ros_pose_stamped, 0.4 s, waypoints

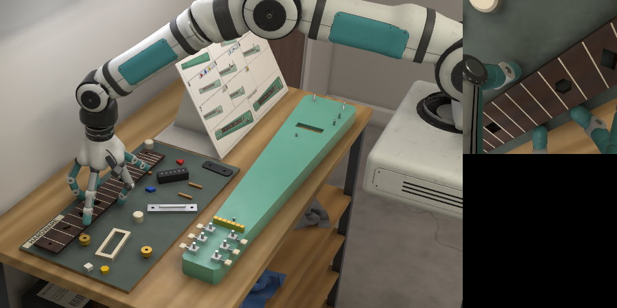R 731 175 27, 0 0 -100, 100 -1 0, 73, tips 0 -44 146, 112 -37 129, 26 36 146, -26 36 146, -113 -36 129. Base. Camera -56 1243 976, 35 -77 -54, -90 -44 4
pose: {position: {x: 0.7309, y: 0.1751, z: 0.0268}, orientation: {x: 0.709, y: 0.705, z: -0.001, w: 0.001}}
gripper: {position: 0.0725}
thumb: {thumb_x: 0.0000, thumb_y: -0.0443, thumb_z: 0.1464}
index: {index_x: 0.1122, index_y: -0.0366, index_z: 0.1293}
middle: {middle_x: 0.0260, middle_y: 0.0358, middle_z: 0.1460}
ring: {ring_x: -0.0259, ring_y: 0.0358, ring_z: 0.1462}
little: {little_x: -0.1126, little_y: -0.0364, little_z: 0.1293}
base: {forward: 0.0000, left: 0.0000, turn_left: 0.000}

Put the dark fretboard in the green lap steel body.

pose: {position: {x: 0.7311, y: 0.1750, z: 0.0255}, orientation: {x: 0.709, y: 0.705, z: -0.001, w: 0.001}}
gripper: {position: 0.0627}
thumb: {thumb_x: 0.0000, thumb_y: -0.0384, thumb_z: 0.1463}
index: {index_x: 0.1123, index_y: -0.0367, index_z: 0.1293}
middle: {middle_x: 0.0234, middle_y: 0.0319, middle_z: 0.1460}
ring: {ring_x: -0.0231, ring_y: 0.0312, ring_z: 0.1462}
little: {little_x: -0.1129, little_y: -0.0364, little_z: 0.1298}
